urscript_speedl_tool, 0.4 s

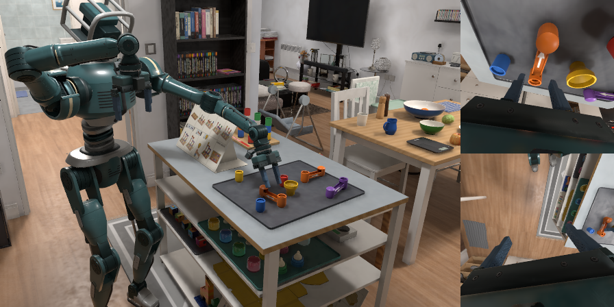R -301 348 1203, 0 100 0, 60 0 80, 110. L 178 694 1405, 29 87 -40, 82 -1 58, 49. Base. Camera 779, 0 38 93, 100 -1 0

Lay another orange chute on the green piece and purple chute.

speedl(in_tool([0.000, 0.000, 0.000, 0.00, 0.00, 0.00]), a=5) # right
rq_move(0) # right
speedl(in_tool([0.054, -0.002, 0.090, 0.00, 0.00, 0.00]), a=5) # left
rq_move(142) # left
set_base([0.000, 0.000, 0.000])
